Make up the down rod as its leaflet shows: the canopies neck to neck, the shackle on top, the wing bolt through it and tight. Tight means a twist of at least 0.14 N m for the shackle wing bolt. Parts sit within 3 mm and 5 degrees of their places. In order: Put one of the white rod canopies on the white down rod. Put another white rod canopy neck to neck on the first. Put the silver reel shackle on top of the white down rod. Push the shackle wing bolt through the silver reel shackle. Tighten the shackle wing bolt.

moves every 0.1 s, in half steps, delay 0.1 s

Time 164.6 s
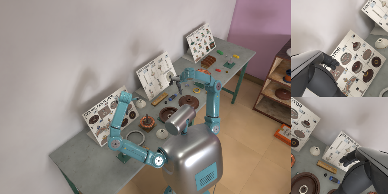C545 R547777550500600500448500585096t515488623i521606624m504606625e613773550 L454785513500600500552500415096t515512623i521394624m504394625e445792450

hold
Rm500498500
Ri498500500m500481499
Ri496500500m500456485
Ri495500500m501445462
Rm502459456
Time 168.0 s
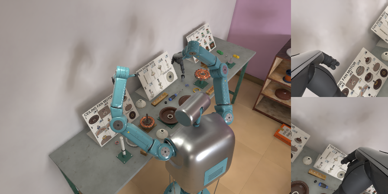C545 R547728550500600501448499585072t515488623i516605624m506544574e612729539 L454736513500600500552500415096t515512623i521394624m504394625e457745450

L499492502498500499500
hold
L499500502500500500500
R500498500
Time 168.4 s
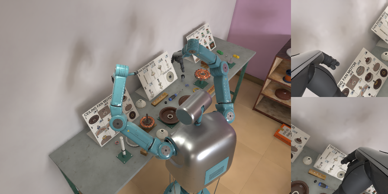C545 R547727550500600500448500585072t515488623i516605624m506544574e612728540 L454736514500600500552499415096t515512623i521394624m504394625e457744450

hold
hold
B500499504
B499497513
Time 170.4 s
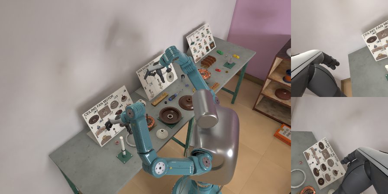C545 R506727514500600500404500526072t515488623i516605624m506544574e561727551 L464735424500600500596500474096t515512623i521394624m504394625e510744379

B495488547
B496490538
B497493528
B498496518
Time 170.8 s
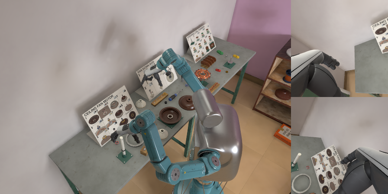C545 R503727506500600500401500515072t515488623i516605624m506544574e554727550 L472735412500600500599500485096t515512623i521394624m504394625e521744373

B499498508
hold
hold
hold
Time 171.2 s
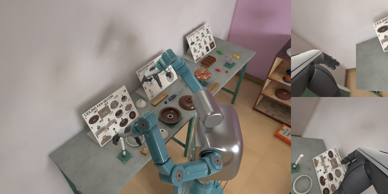C545 R502727505500600500401500513072t515488623i516605624m506544574e551727549 L473735409500600500599500487096t515512623i521394624m504394625e524744372

R500500500
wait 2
R496520514497506505500t500502500i500499500e508508529
R489542529493514512500t500507502i499493502e518518558
R486564545487522518500t500512501i500489501e529528582
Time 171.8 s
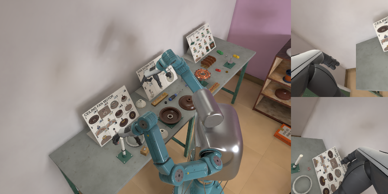C545 R502728506499600499401499515071t515488623i516605624m506544574e552728551 L473735409500600500599500487096t515512623i521394624m504394625e524744372

R483580558483530520500t500515501i500485501e532542593
R480594566479536522500i500488500e527558592
R478602569478538524500t500510500i500489500e526568587
R477604571478540524500t500502500i500497500
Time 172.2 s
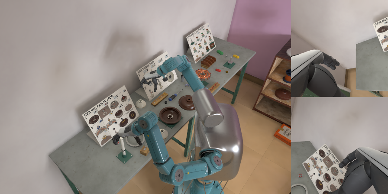C545 R497748519480597488409486540046t515504625i515588625m506544574e560741575 L473735409500600500599500487096t515512623i521394624m504394625e524744372

R477604571479542522500t500513499i500487499m500500498
R477602571478544520500t500503500i500497500m501500500
R477602571479546518500t500503500
R478602573481548516500t500499500m500500501
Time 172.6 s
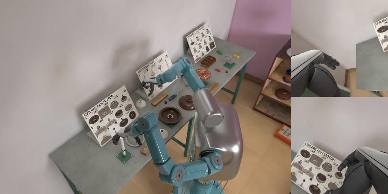C545 R491770534459590483430481569033t515513624i515579625m506544574e564756587 L473735409500600500599500487096t515512623i521394624m504394625e524744372

R480600574482548514500
R481598576484548514500
R485598578485550512500e506540513
R488596580486550510500
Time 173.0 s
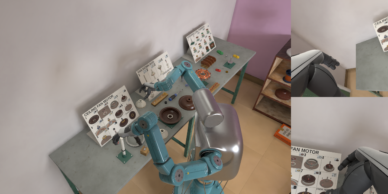C545 R487789549446583487457485589035t515512624i515581626m506544574e566765590 L473735409500600500599500487096t515512623i521394624m504394625e524744372

R491592582489550507500
R496592582490548505500
R498594583492548505500
R499594582494546506500
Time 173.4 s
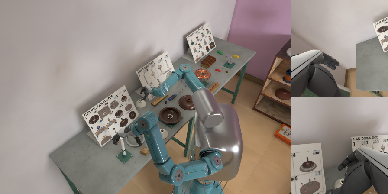C545 R484810567439579501493493600035t515512624i515581626m506544574e566774592 L473735409500600500599500487096t515512623i521394624m504394625e524744372

R498594579495544504500
R496596578495544504500
R495596577498542503500
R493590568498536503500e472528485
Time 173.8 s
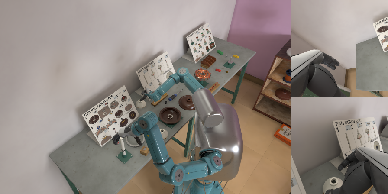C545 R484831586440577519527498596035t515512624i515581626m506544574e564782592 L473735409500600500599500487096t515512623i521394624m504394625e524744372

R493582557498530503500
R494564541499522502500
R493548526499514502500
R493526512500508500500
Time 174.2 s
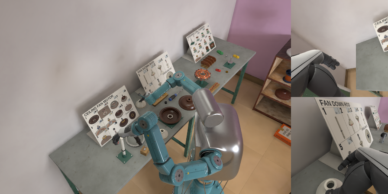C545 R482849600444577532550500587035t515512624i515581626m506544574e557789588 L473735409500600500599500487096t515512623i521394624m504394625e524744372

hold
hold
hold
R496510502t500503500i500497500
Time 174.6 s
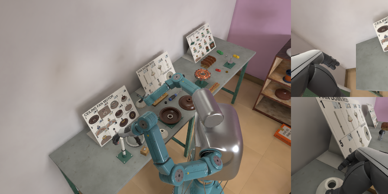C545 R482852601445577534552500586035t515512624i515581626m506544574e556790587 L473735409500600500599500487096t515512623i521394624m504394625e524744372

R491522506497500501500t500504500i500496500
R490526505t500502500i500498500
R490524505t500503500i500497500
R492520505t500510499i500490499m500500498
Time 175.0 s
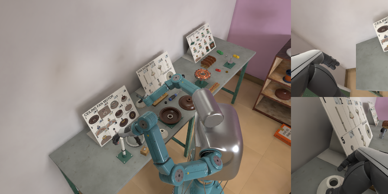C545 R480856602445577533552501586031t515515624i515578626m506544574e554792586 L473735409500600500599500487096t515512623i521394624m504394625e524744372

R495514504t500504500i500496500m500499500
R497508501t500504500i500495500m500500501
R497504501t500503500i500496500m500500501
hold
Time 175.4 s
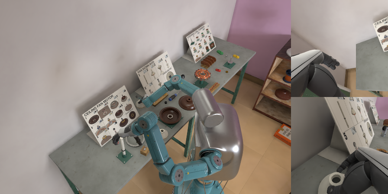C545 R479859602445577533552501586022t515520624i515573625m506543574e554793585 L473735409500600500599500487096t515512623i521394624m504394625e524744372

Rt500504500i500495500
Ri500496499
Rt500508499i501491498m500500497
Rt501513497i502486496
